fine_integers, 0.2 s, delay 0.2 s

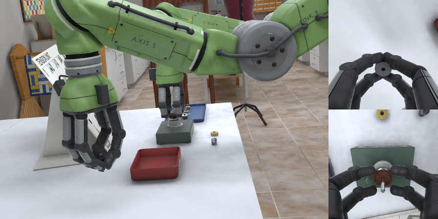R 503 -121 969, 0 0 -100, 0 100 0, 21, tips 18 -19 131, 18 18 131, -18 18 131, -18 -19 131. L 582 317 1017, 0 0 -100, -61 -79 0, 0, tips 19 6 146, 18 -7 146, -18 -6 146, -18 6 146. Base. Camera 356 984 1262, 15 -96 -24, -99 -13 -10
50286,-12129,96944,-4,-31373,26,2085,1842,-1852,13127,1842,1833,13112,-1842,1850,13090,-1842,-1862,13107,58249,31721,101672,29732,-10134,-16,0,1915,554,14596,1842,-664,14604,-1842,-649,14580,-1842,615,14572,0,0,0

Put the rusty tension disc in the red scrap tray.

50311,-12140,96903,-3,-31393,13,933,1842,-1352,13127,1842,1233,13112,-1842,1350,13090,-1842,-1262,13107,58247,31725,101680,29728,-10132,-18,34,1888,-222,14218,1842,548,14070,-1842,552,14081,-1842,-564,13989,-16,-18,-1
